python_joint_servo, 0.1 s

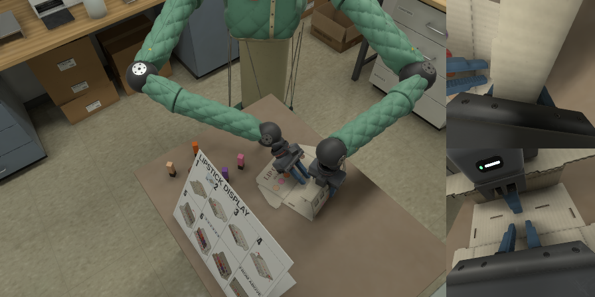R joints 76 20 -98 95 -132 33 35, 805 210 868, 40 65 -65, 85 -52 0, 22. L joints 60 42 -64 92 65 -96 12, 844 276 871, 4 5 -100, 52 85 6, 51. Torso joints 697. Base. Camera 1461 97 1931, -58 -15 -80, -14 99 -8
right.servo_j([1.328, 0.352, -1.715, 1.660, -2.298, 0.575, 0.617])
right.gripper.move(0.022)
left.servo_j([1.053, 0.739, -1.117, 1.605, 1.129, -1.667, 0.212])
left.gripper.move(0.051)
torso.move(0.697)
base.move(0.000, 0.000, 0.000)

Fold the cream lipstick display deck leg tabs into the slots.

right.servo_j([1.327, 0.343, -1.730, 1.645, -2.281, 0.583, 0.608])
left.servo_j([1.050, 0.738, -1.097, 1.594, 1.182, -1.672, 0.191])
left.gripper.move(0.048)
torso.move(0.695)
